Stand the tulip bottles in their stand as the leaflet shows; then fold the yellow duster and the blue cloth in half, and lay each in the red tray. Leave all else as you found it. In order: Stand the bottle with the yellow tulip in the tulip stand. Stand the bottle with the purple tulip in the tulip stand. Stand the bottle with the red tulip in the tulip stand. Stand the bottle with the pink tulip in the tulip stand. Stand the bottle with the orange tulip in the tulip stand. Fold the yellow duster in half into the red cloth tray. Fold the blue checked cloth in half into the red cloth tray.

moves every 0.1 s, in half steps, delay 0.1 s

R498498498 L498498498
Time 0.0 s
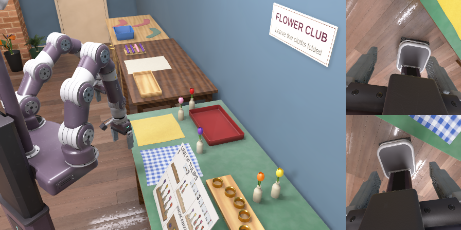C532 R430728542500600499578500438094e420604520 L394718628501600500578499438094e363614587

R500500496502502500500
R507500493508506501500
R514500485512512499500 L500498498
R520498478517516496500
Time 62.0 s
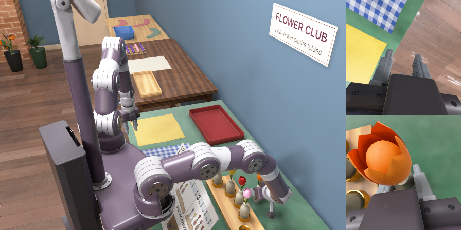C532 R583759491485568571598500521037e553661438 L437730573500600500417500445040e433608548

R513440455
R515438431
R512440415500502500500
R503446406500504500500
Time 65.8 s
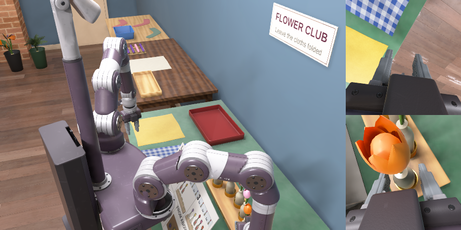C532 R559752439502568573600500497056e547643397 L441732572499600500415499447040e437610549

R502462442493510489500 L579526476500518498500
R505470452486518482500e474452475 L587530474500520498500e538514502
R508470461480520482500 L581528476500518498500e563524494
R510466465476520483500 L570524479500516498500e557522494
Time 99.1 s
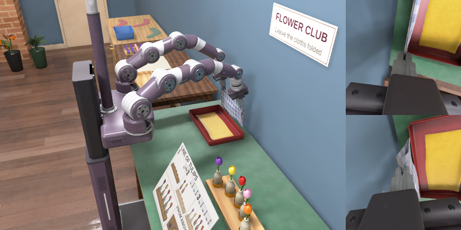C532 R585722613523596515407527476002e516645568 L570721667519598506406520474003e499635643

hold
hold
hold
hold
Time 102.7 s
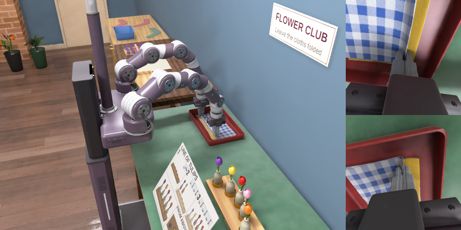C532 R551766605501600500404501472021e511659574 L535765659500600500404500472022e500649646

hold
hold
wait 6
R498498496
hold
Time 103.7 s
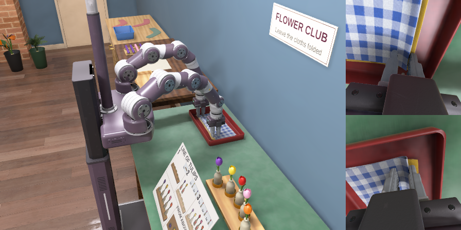C532 R551766605501600500404501472022e511659574 L535764659500600500404500472022e500648646

hold
hold
R498482498 L500482498
R498464498 L500464498
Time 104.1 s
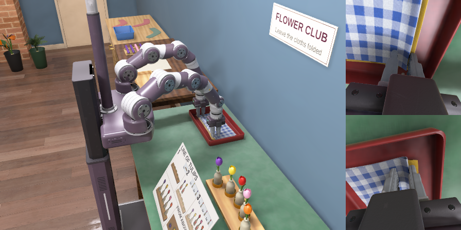C532 R551765605501600500404501472022e511658574 L535763659500600500404500472022e500647646

R498442498 L498442498
R496426498 L496426498
R490416495 L490416495
R481414492500500502540 L481412492500500502540
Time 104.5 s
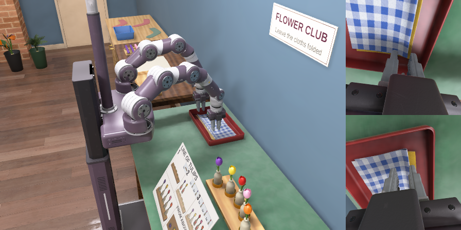C532 R550750605501600501404501472022e509645572 L535749659500600500404500472022e496635644

R459418486500500502540 L461418486500500502540
R438426480500500502540 L439426482500500500540
R426444477498500502532 L428442479500500502534
R428460477 L430460477
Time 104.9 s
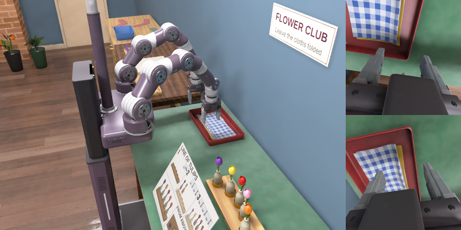C532 R539735601501600501404501472094e501628569 L523734656500600500404500472094e486619641

R445474483 L446474481
R463484488 L463484488
R480492494 L482492494
hold
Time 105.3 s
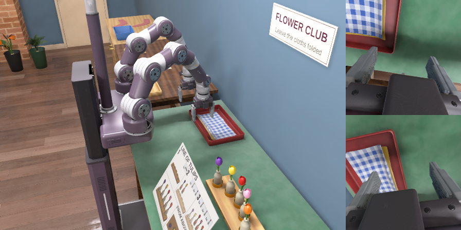C532 R531731599501600500404501472094e496622567 L515730653500600500404500472094e481614640

L498498498
hold
hold
hold
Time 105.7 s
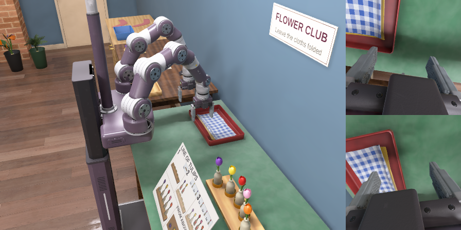C532 R531731599500600500404500472094e496622567 L515730653499600500404499472094e481614640

hold
hold
hold
hold
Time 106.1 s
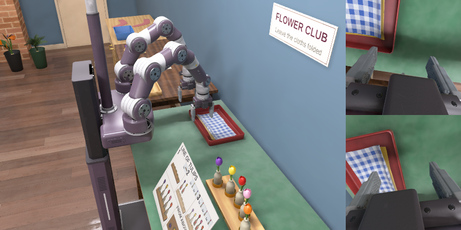C532 R531731599500600500404500472094e496622567 L515730653499600500404499472094e481614640

hold
hold
hold
hold
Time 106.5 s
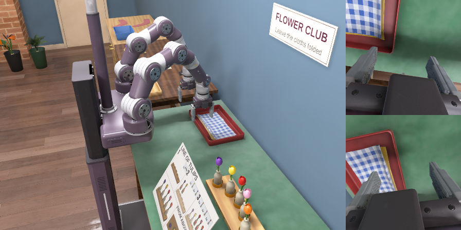C532 R531731599500600500404500472094e496622567 L515730653499600500404499472094e481614640

done
